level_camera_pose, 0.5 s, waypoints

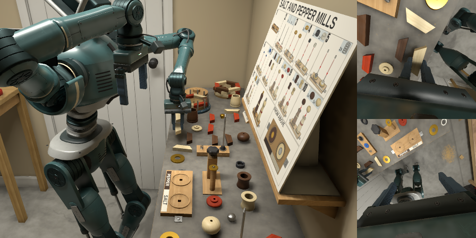R -122 295 742, 0 100 0, -31 0 -95, 110. L -5 597 1098, 1 100 -1, -100 0 -7, 23. Base. Camera 662, 0 45 89, 100 0 0
R469574436500600500469500405110 L499649525501600499400500493023 B500500500

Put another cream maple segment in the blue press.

L505641544500600499412500453000
